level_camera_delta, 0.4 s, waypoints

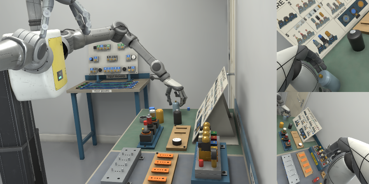R -216 13 857, 0 100 0, 93 0 36, 104, tips 9 -10 133, 25 112 135, 7 113 135, -11 113 131. L 174 471 1582, 0 100 0, -87 0 49, 48, tips 13 -19 134, 25 -82 135, 7 -83 136, -11 -43 71. Base. Camera 535, -2 24 97, 100 8 0

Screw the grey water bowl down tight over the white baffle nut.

R500500500t500500500i500500500r500500500 L500502500500500500490t501495500i500505500m500505500r500500501 B500500500
